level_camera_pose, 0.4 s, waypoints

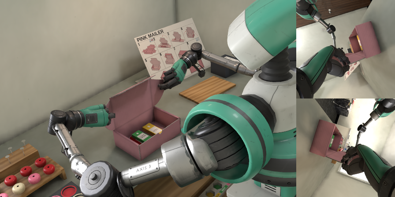R -2 641 1209, -90 43 -4, 4 -1 -100, 0, tips 14 39 123, 23 51 125, 6 56 124, -10 42 56, -22 42 51. L -222 642 996, 7 43 90, -100 0 8, 0, tips 15 -39 123, 23 -52 125, 6 -56 124, -10 -41 57, -22 -42 51. Base. Camera 808, -5 50 86, 100 9 0
R499660552410543496504499400000t500500500i500500500m500500500r500500500l500500500 L444660499507543590400500508000t500500500i500500500m500500500r500500500l500500500 B500500500

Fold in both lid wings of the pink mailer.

R502660546410539518480499402000t503521491i497487494m499488493r500501499l501499501 L451661496485539591401500484000t503479491i497514493m499513494r500498499
